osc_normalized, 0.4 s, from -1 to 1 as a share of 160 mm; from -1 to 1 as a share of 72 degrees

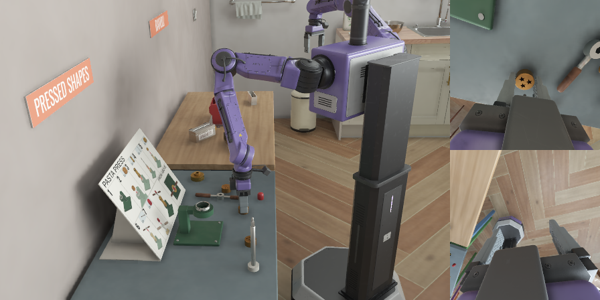R 623 -387 377, 0 0 -100, 0 -100 0, 94. L 94 521 25, 1 0 -100, 83 -56 1, 37. Base. Camera -981 1351 873, 74 -53 -42, -59 -80 -4

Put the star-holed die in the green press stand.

[0.000, 0.000, 0.000, 0.000, 0.000, 0.000, -1.00, -0.004, 0.008, 0.168, 0.000, 0.000, 0.161, 0.43, 0.000, 0.000, 0.000]
